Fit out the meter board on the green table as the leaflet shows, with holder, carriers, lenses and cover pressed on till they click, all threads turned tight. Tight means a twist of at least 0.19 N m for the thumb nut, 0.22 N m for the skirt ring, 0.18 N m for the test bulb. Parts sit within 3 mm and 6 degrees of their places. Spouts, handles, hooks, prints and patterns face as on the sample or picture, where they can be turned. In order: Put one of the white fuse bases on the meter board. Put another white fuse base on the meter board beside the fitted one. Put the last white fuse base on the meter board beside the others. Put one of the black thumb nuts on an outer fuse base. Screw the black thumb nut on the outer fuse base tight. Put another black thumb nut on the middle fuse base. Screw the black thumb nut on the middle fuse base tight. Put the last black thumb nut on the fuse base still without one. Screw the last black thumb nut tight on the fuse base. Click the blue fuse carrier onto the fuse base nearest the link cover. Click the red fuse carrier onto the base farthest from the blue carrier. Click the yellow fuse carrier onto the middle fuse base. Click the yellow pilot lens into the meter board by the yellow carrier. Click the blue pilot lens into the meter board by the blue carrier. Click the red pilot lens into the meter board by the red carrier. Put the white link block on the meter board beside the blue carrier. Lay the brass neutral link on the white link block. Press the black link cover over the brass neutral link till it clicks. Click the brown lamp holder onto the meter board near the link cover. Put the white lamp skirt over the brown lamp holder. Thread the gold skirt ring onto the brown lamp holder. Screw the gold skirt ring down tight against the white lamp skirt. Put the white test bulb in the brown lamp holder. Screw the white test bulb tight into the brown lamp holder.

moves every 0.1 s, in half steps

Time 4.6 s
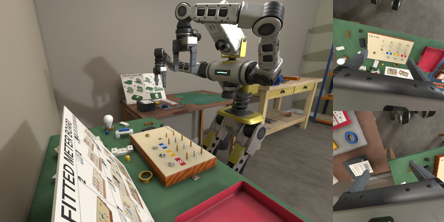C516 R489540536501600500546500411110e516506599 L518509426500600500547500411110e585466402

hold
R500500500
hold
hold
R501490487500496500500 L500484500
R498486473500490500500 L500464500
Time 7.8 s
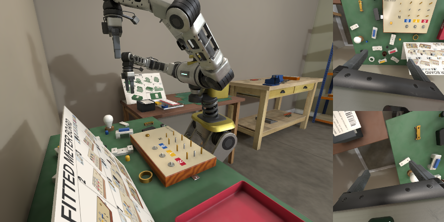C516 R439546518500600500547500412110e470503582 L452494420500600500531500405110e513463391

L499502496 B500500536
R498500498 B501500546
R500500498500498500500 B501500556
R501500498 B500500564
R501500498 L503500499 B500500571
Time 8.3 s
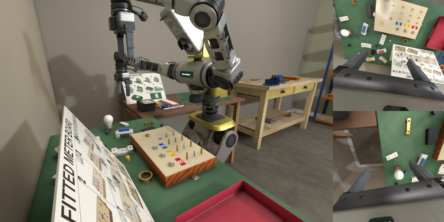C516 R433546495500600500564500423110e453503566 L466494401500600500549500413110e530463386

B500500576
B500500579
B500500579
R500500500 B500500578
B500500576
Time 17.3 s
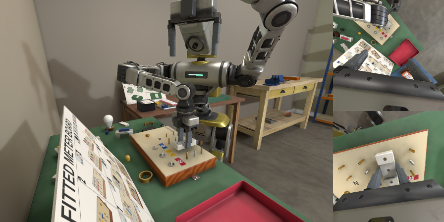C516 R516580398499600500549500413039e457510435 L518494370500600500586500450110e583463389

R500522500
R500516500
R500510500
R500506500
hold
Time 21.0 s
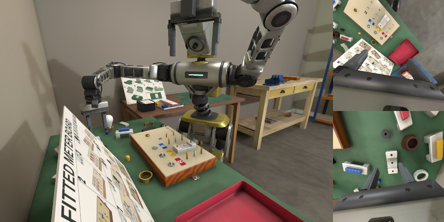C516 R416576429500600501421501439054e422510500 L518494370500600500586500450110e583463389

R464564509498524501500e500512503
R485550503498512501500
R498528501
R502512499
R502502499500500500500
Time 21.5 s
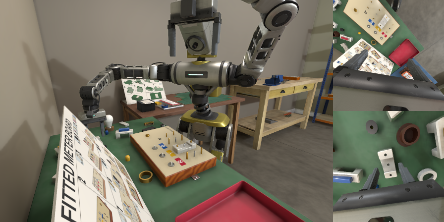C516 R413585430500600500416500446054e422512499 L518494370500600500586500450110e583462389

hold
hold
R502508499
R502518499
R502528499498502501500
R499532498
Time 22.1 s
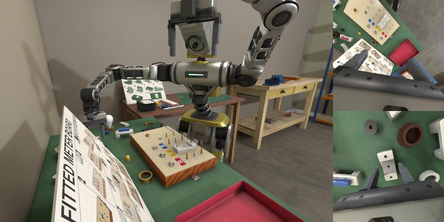C516 R413588430500600500416500446054e422513499 L518494370500600500586500450110e583462389

R500528500499500498500
R500520500
R500510500500500500500
hold
hold
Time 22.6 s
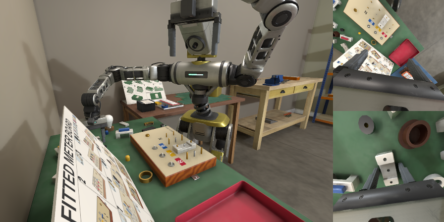C516 R413593430500600500416500446054e422515498 L518494370500600500586500450110e583462389

R500498500500500500460
R500500500500500500460
R500500500500500500460
R500500500500500500490
R500500500500500500490
R500500500500500500490
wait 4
R500478500500496500500
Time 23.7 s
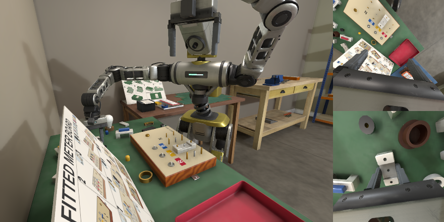C516 R413593430500600500416500446039e422515498 L518494370500600500586500450110e583462389

R502454499500490500500
R508422497500478500500
R518402497500468500500
R535396494500462500500
R556406491500462500500e503466500
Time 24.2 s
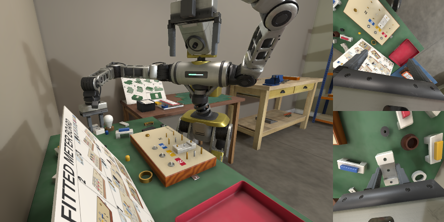C516 R417573429500600499429500429039e422509501 L518494370500600500586500450110e583462389

R575422487500462500500
R590438484502460499500
R600456481502460499500
R603468481500462500500
R606478482500462500500
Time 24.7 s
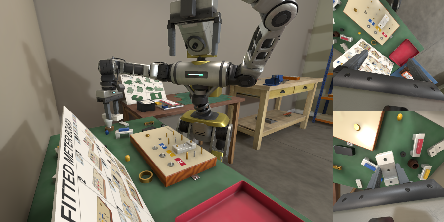C516 R441558425500600500459500409039e423503495 L518494370500600500586500450110e583463389

R609484479500460500500e509480444
R611490478502460499500e513476436
R609492479500462497500e519478429
R610498481499462498500e523484426
R610502481499462498500e530490419
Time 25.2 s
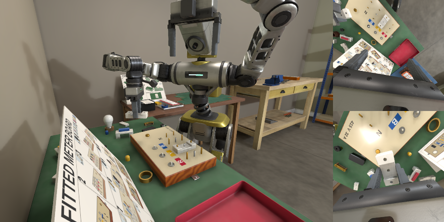C516 R470555419500600500494500400039e427498477 L518494370500600500586500450110e583463389

R610506481500460500500e536490414
R609510479500460500500e542490415
R607520481499462498500
R603530481500462497500
R590548484502462499500
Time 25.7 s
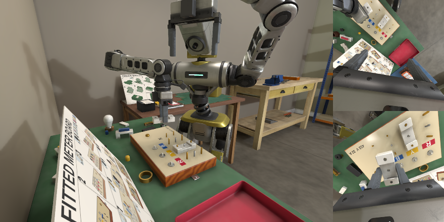C516 R498559414500600500530500404039e439497454 L518494370500600500586500450110e583463389

R574564485500464500500
R543564491499474498500
R515552497499484498500
R500532500
R498514501
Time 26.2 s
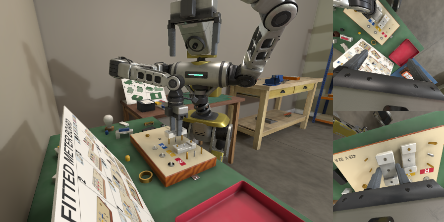C516 R509573412501600500549500413039e445505444 L517494370500600500586500450110e583463389

hold
hold
hold
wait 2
R501504502
R501510502
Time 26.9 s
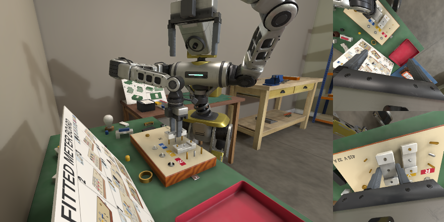C516 R509574413500600500548500413039e445505444 L518494370500600500586500450110e583463389

R501514502
R500514500
R500518500
R500522500
R500524500
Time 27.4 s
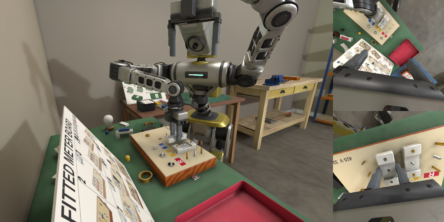C516 R509580413500600500549500413039e446508444 L518494370500600500586500450110e583463389

R500522500
R501518502e505500496
R502512499e505496496
Re503498498
hold
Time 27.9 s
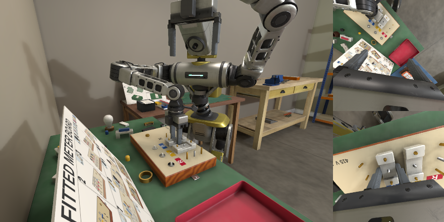C516 R509583413500600500549500413039e446509443 L518494370500600500586500450110e583463389

hold
hold
R500502500500500500510
R500502500500500500509
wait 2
R500498500
hold
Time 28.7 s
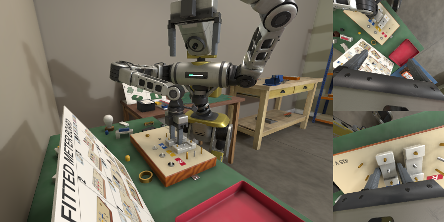C516 R509583413500600500549500413048e446509443 L518494370500600500586500450110e583463389

hold
hold
R498482501 L500494500500494500500
R498462501 L500488500500488500500
R500444500500506500500 L500480500500480500500
R499434498500514500506 L500474500500472500500
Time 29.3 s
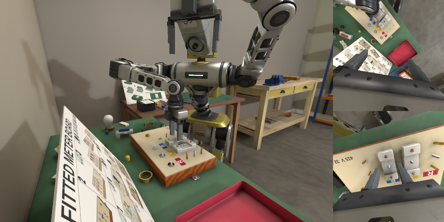C516 R509576413500600500547500412048e446505444 L518492370500600500590500457110e582462390

R490422497500524497500 L500468500500468500500
R484416495502534496500 L500470500500466500500
R470416490502538496500 L498480501500468500500
R455422483500540497500 L500490500500472500500
R439434478500540497500 L500500500499480498500
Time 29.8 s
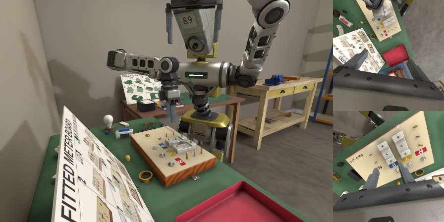C516 R502554410503600500519499402054e441496451 L518486370500600500599500485110e580460393

R428446473502540496500 L500506500499486498500
R421460471502540496500
R417468469500540497500
R415476468499538498500
R414482467498538497500e483498527
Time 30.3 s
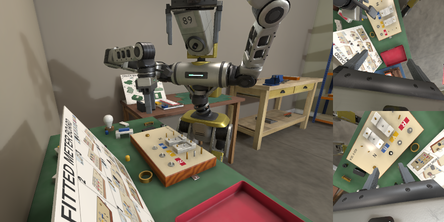C516 R482544403507600499483500402054e435494461 L518487370500600500600500491110e580460393

R412490465498540497500e487498522
R411494466498540497500 L500502500
R411496466499540498500
R411500466499540498500
R411504464498540497500
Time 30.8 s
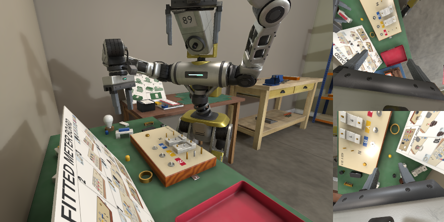C516 R458542394508599495448500415054e432495465 L518487370500600500600500491110e580460393

R410506465498538497500
R411510466498538497500
R412514465496540498500
R414522467496540498500
R414528467497540500500
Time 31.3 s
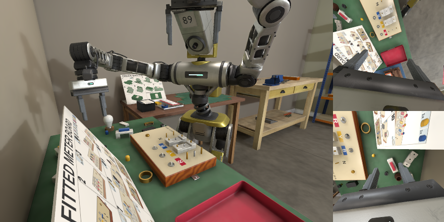C516 R434545385509599489421500439054e433498462 L518487370500600500600500491110e580460393

R417536469497540500500
R422544468496540501500
R430558472494540499500
R439568475494540499500
R452580478497540500500
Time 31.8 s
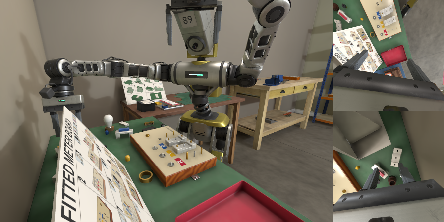C516 R414558378505598483404500471054e436506454 L518487370500600500600500491110e580460393

R464586484496538501500
R477590489496538501500
R484588495496538501500
R492574496497526500500
R496552498498514501500
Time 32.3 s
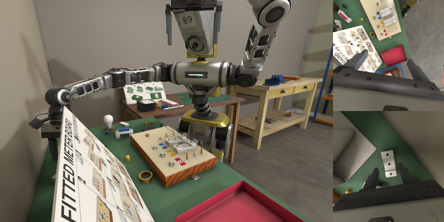C516 R408581375499598480400500503054e438518451 L518487370500600500600500491110e580460393

R502528499498506501500
R502510499
hold
hold
R500500500
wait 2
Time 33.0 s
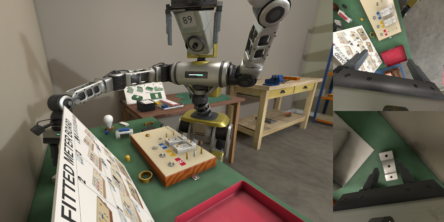C516 R408584375498598479400500506054e439520451 L518487370500600500600500491110e580460393

R500510500
R499520498
R499528498
R500532500
R500528500
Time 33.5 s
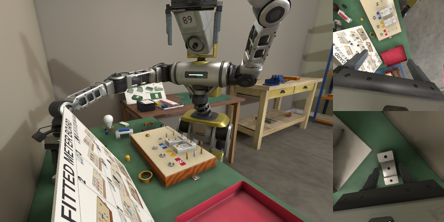C516 R408591375499598479400500506054e440523450 L518487370500600500600500491110e580460393

R500520500
hold
hold
hold
R498500501502500499460
R500500500502500499460
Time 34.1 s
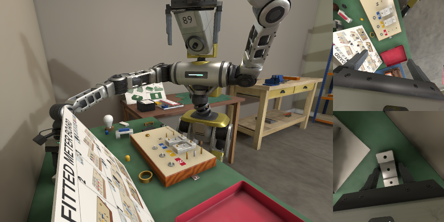C516 R408592375499598480400500506046e441524449 L518487370500600500600500491110e580460393

R502500499500500500460
R502500499500498500490
R500500500500500500490
R500500500499500498490
hold
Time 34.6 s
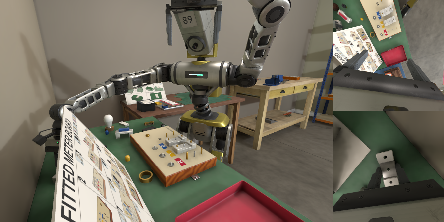C516 R408592375499598480400500506039e441524449 L518487370500600500600500491110e580460393

R500500500500500500500
hold
hold
hold
R498478501500502500500
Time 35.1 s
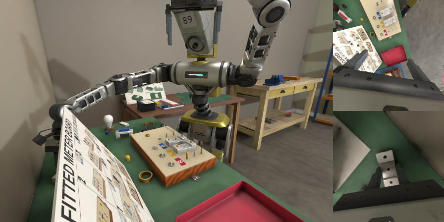C516 R408592375499598480400500506039e441524449 L518487370500600500600500491110e580460393

R500452503503506500500
R502420509504514499500
R510398517507520500500
R524394529507522500500e469422543
R542404541506522498500e467424556
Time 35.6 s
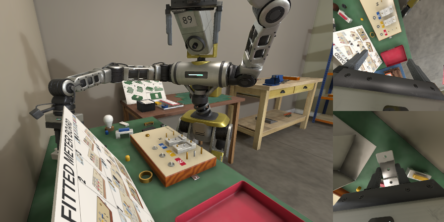C516 R412569379496599485402499521039e435511455 L518487370500600500600500491110e580460393

R564424550505524496500e467440564
R581440550503522498500
R595456542500522500500
R605468535500522500500
R609478527498520501500
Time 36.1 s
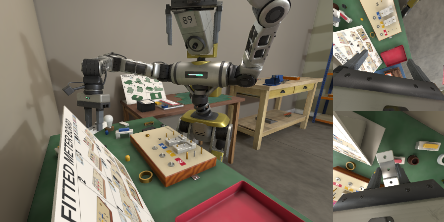C516 R435556390493599486409500540039e430498469 L518487370500600500600500491110e580460393

R611482520497520500500
R614486513496520501500
R615488507496520501500
R616490502496520501500
R613492499495522504500e538472450
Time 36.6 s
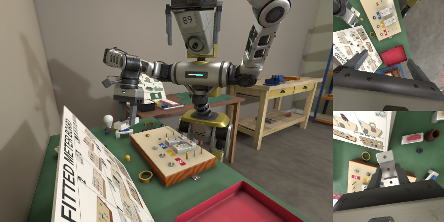C516 R465553393489598484418500557039e433492465 L518487370500600500600500491110e580460393

R614494496495522504500e547468443
R614496493497520502500e555474437
R614500490497520502500e563480434
R612502487497522502500e572484432
R611506483497522500500e580490434
